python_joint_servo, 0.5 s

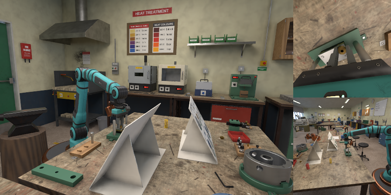R joints 23 11 93 0 75 167, 714 -278 72, 1 0 -100, -17 -99 0, 24. Base. Camera 1287 -1185 445, -39 91 -17, 92 39 2
arm.servo_j([0.402, 0.200, 1.625, 0.000, 1.304, 2.907])
arm.gripper.move(0.024)
base.move(0.000, 0.000, 0.000)

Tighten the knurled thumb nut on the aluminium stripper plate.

arm.servo_j([0.403, 0.199, 1.627, 0.000, 1.304, 2.923])
arm.gripper.move(0.039)
